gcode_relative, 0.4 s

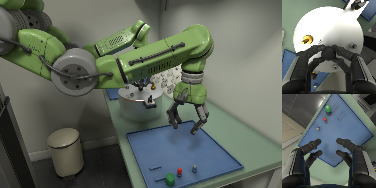R 470 -280 148, 0 1 -100, -56 83 1, 39, tips 18 -28 147, 18 27 147, -18 28 146, -18 -28 146. L 487 96 154, -1 0 -100, -93 -36 1, 15, tips 19 14 145, 18 -17 145, -18 -17 145, -18 15 145. Base. Camera 141 -639 465, 39 83 -41, 90 -43 -1

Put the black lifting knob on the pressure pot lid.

T1 G91 G1 X0.0 Y0.0 Z0.0 A0.0 B0.0 C0.0 S39.3
T2 G91 G1 X1.0 Y0.6 Z0.5 A0.1 B-0.6 C-5.8 S0.3
T2 M100 (thumb) -0.2 3.7 3.6
T2 M100 (index) 0.0 -5.8 5.9
T2 M100 (middle) 0.0 -5.1 6.0
T2 M100 (ring) 0.0 5.1 6.0
